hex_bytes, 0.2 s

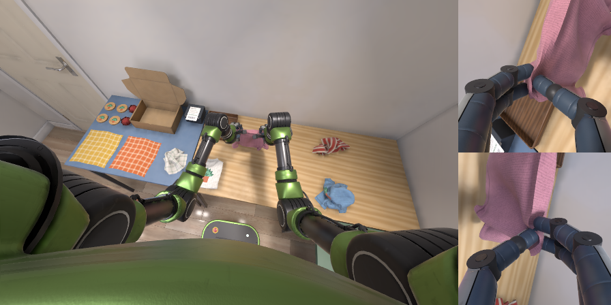R 177 768 502, -12 77 63, -13 -64 76, 0, tips 0 -4 144, 12 7 148, -12 10 145. L 52 768 520, 43 65 63, 13 64 -76, 0, tips 0 7 144, 12 -9 148, -12 -12 146. Base. Head 9 63. Camera 1023, 0 89 45, 100 0 0

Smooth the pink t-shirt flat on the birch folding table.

7F67FD800803805808FFF800800800800800800800800800809802805800800800FFF80080080080080080080080080089B62F7FA800800
